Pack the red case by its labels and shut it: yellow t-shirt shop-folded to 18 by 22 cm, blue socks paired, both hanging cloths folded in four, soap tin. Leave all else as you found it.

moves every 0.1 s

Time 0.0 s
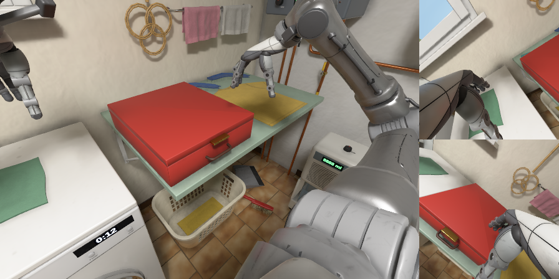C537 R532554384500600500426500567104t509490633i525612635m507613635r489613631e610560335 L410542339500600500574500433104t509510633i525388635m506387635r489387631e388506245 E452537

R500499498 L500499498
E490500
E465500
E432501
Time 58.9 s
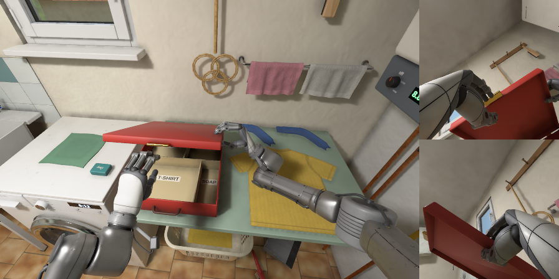C540 R509613391400505507499415552015t516532634i525562635m507563635r489563631e590607300 L461604343519529594495596471034t514474634i524424636m507424635r489423631e405640217 E506540

R502474518488502503500t500516495
R502473521487502504500t500516495m499496498
R502474522486503504500t500515496
R502475523486503503500t500514496
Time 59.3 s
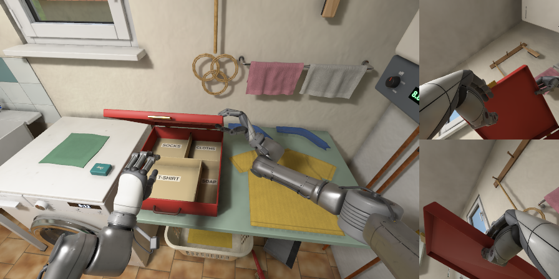C540 R510602400400501510506426567013t516534633i525562635m506563635r489563631e592603303 L461604343519529594495596471034t514474634i524424636m507424635r489423631e405640217 E506540

R503476524486503503500t500514496
R503478526486503503500t500514496
R503479527486503503500t499513497i499492497
R503481528486504503500t499512497
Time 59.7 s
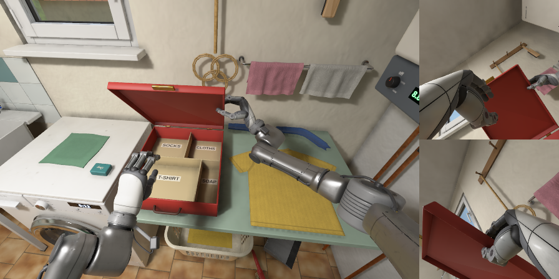C540 R511592412401497514513442581011t516535633i525562635m506563635r489563631e591597307 L461603343519529594495596471034t514474634i524424636m507424635r489423631e405640217 E506540

R503483529486504503500t499512497
R504485530486504503500t499511497
R503486531486504502500t499511497r500495498
R503489529487503502500t498511497i498492497m500496498
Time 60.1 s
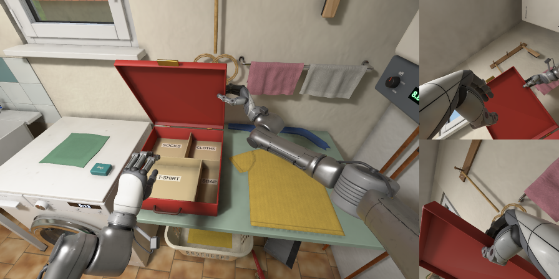C540 R513585425402496520520460590009t516537633i525561635m506562635r489563631e587590312 L461603343519529594495596471034t514474634i524424636m507424635r489423631e405640218 E506540

R503492524489503502500t498510497
R502495519492503501500t498510498m500496499
R502497514494502500500t498510498
R501499508496501500500t497509498
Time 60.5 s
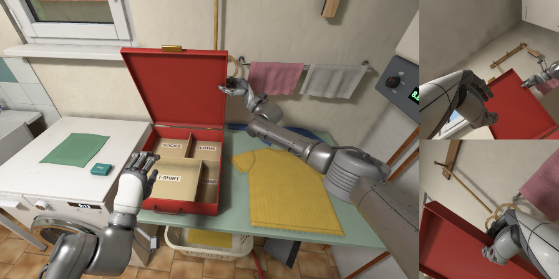C540 R514582435403496524524472593008t516537633i524561635m506562635r489563631e582583317 L461604343519529594495596471034t514474634i524424636m507424635r489423631e405640218 E506540

Rt497509497
Rt497509497
Rt497509497
Rt497509497r500495498
Rt496509497
R500502496t496509497 B502500500
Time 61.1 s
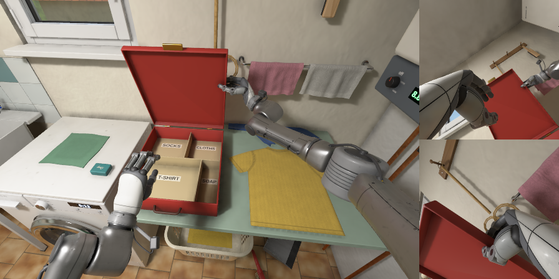C540 R514582436403496524525474593008t517538632i524561635m506562635r489562631e581583317 L461603343519529594495596471034t514474634i524424636m507424635r489423631e405640218 E506540

R500502494t496508498 B504500500
R500502492t496508498 B506500500
R500502491t496508498 B507500500
R499502489t496510497m500496498 B508500500
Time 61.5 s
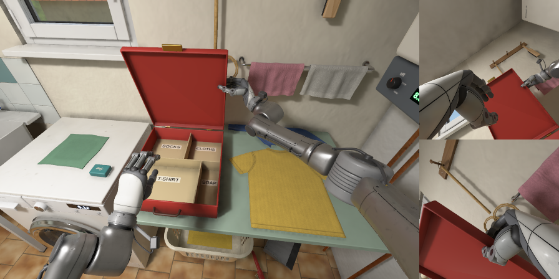C540 R514582434403496525525474593008t516537633i524560635m506562635r489562631e584585315 L461604343519529594495596471034t514474634i524424636m507424635r489423631e405640218 E506540

R499502487t496510497 B510500500
R499502486t495510498 B511500500
R499502485t495509498 B513500500
R499502484t495510498 B514500500
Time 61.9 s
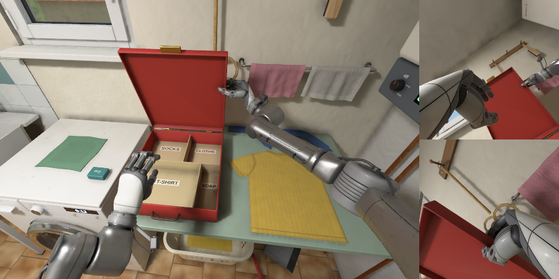C540 R513582429403496525525474593009t516537633i524560635m506561635r489562631e587591312 L461603343519529594495596471034t514474634i524424636m507424635r489423631e405640218 E506540

R498501483t495510497 B515500500
R498501482t495510497 B515500500
R498502481t495510497i500493498 B516500500
R498501481t495510497 B516500500
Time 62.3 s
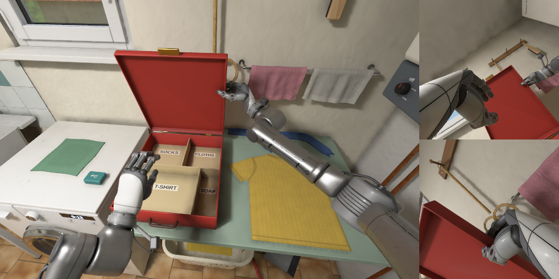C540 R512582422403496525525474593008t516537633i524560635m506562635r489562631e589600306 L461603343519529594495596471034t514474634i524424636m507424635r489423631e405640218 E506540

R498501481t494510497 B516500500
R498501481t494510497 B516500500
R498501481t494510497 B517500500
R498501482t494510497 B517500500
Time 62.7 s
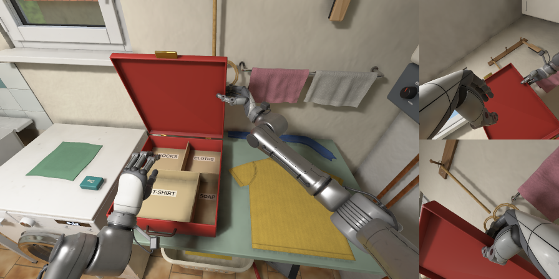C540 R512582415403496525525474593008t516537633i525560635m506561635r489562631e589608301 L461603343519529594495596471034t514474634i524424636m507424635r489423631e405640218 E506540

R498501483t494510497 B516500500
R498501483t494510497 B514500500
R498501483t494510497 B513500500
R498501484t494510497 B513500500
